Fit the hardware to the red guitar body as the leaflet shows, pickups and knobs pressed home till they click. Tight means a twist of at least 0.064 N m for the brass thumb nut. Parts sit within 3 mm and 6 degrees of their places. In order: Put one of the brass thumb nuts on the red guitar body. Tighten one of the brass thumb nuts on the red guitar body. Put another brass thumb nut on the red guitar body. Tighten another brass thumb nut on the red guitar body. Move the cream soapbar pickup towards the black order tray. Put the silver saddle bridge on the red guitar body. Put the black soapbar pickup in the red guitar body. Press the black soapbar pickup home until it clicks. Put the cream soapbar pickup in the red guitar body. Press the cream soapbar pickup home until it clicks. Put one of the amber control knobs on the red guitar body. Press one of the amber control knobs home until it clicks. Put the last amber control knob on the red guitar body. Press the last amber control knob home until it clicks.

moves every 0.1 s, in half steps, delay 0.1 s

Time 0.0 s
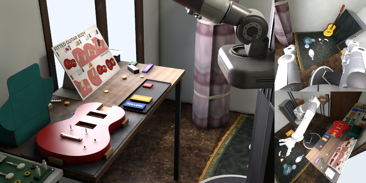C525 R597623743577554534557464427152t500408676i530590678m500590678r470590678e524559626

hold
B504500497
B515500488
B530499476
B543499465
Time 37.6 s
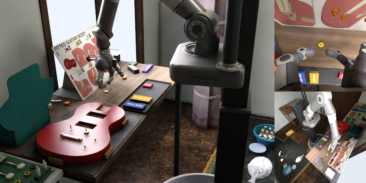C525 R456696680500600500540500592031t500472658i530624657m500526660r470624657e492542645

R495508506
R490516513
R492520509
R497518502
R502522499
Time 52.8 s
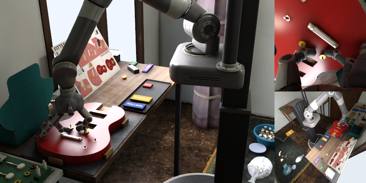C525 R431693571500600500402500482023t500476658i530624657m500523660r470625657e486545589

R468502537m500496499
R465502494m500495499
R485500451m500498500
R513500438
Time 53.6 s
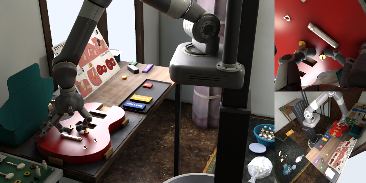C525 R431693571500600500402500482023t500476658i530624657m500522661r470625657e486545589

R467504540
R466502495m500496498
R485498451m500499499
R513500438
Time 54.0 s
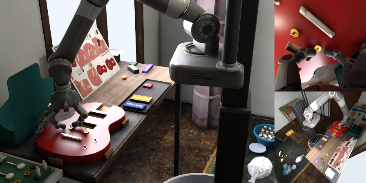C525 R425693576501600500402501483024t500474658i530624657m500521660r470625657e484547594

R529500458
R536502508
R516498551
R487498560
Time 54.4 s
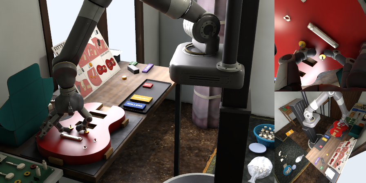C525 R431693571500600500402500482023t500476658i530624657m500522660r470625657e486545589

R466504538
R463504508m500496499
R479500496
R495498496
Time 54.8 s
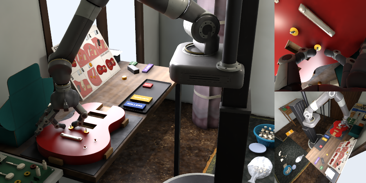C525 R424693577501600500402501482023t500476658i530624657m500522660r470625657e483547594

hold
hold
R505500464
R515500436
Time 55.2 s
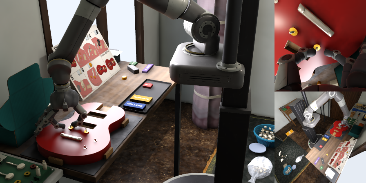C525 R424693577501600500402501482023t500475658i530624657m500521660r470625657e483547594

R527500447
R536502491t500504498
R523500540500500500500t500501499
R498498564
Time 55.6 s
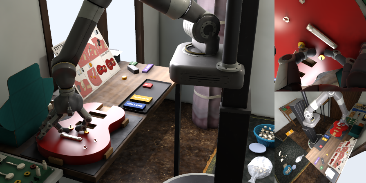C525 R431693570501600500402501482021t500476658i530624657m500521660r470625657e486545589

R472502546m500499500
R464504509t500500501m500495499
R478500461m500498500
R505498436
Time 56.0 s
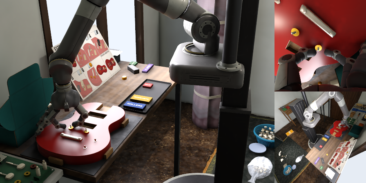C525 R425693576501600500402501482023t500475658i530624657m500522660r470625657e484547594

R525498451
R538502494t500503499
R523500540t500501499
R495498564
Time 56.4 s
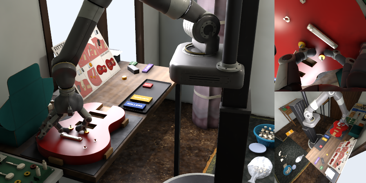C525 R431693570501600500402501482022t500476658i530624657m500521660r470625657e486545589

R472502546
R464504509m500495498
R478500461m500498499
R505500436m500500499
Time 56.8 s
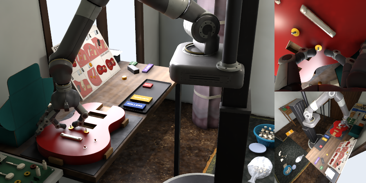C525 R425693576501600500402501482023t500475658i530624657m500521660r470625657e484546594

R525500451
R538502494m500501500
R523498540
R495498564
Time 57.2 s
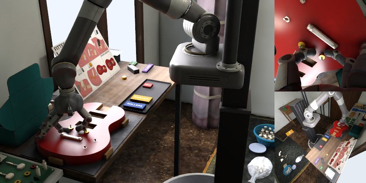C525 R431693570501600500402501482022t500476658i530624657m500521660r470625657e486545589

R472502549
R463502510m500495498
R478500461m500497499
R505500436m500499500
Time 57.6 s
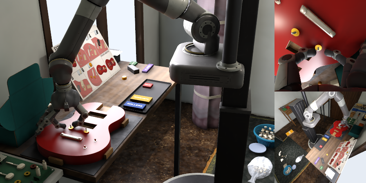C525 R425693577501600500402501482024t500475658i530624657m500522660r470625657e484546594

R525500451
R538502494
R523500540
R497498562
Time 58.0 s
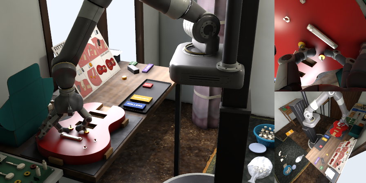C525 R431693570501600500402501482022t500476658i530624657m500521660r470625657e486545589

R472502549
R463502510m500495498
R477500462
R503500438m500499500
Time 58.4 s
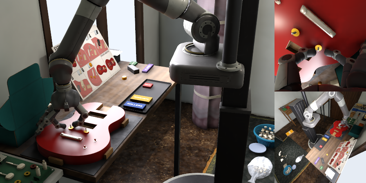C525 R425693576501600500402501482024t500474658i530624657m500522660r470625657e484547594

R513502460
R515506504t500504499
R510502523t500501500
R502498519
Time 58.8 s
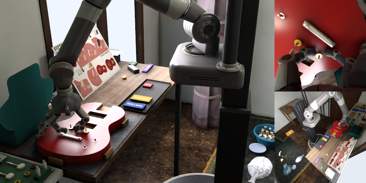C525 R428694571501600500402501482022t500476658i530624657m500521660r470625657e484547590

R499500508
R500500503
hold
R501500502
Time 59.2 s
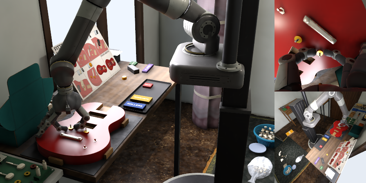C525 R428694573501600500402501482022t500476658i530624657m500521660r470625657e484546592

hold
hold
R515496486
R526494478
